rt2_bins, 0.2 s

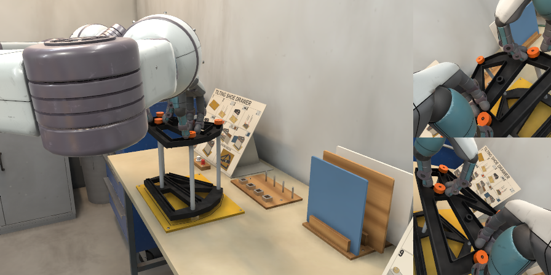R 678 -107 280, 0 -2 -100, 73 68 -1, 27, tips 21 34 153, 33 82 154, 9 82 154. L 644 74 280, -1 -1 -100, -96 27 1, 27, tips 21 -34 153, 34 -82 155, 9 -82 155. Base. Camera 330 -981 547, 40 87 -30, 91 -42 -1

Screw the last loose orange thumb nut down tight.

0 128 128 128 128 130 184 197 128 128 128 128 128 128 128 128 128 129 128 128 127 128 184 197 128 128 128 128 128 128 128 128 128 128 128 128
